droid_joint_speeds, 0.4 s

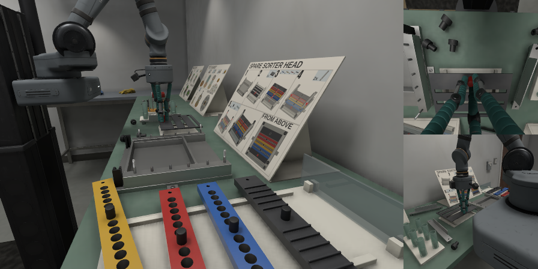R joints 50 -66 25 138 -5 20 -33, 408 -52 63, 0 0 -100, -69 73 0, 15. Torso joints 800. Base. Camera 370 -892 248, 22 93 -30, 97 -23 -2

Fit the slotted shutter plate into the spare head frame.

[-0.02, 0.06, -0.22, -0.03, -0.07, 0.27, -0.10, 1.00, 0.000, 0.000, 0.000, 0.000]
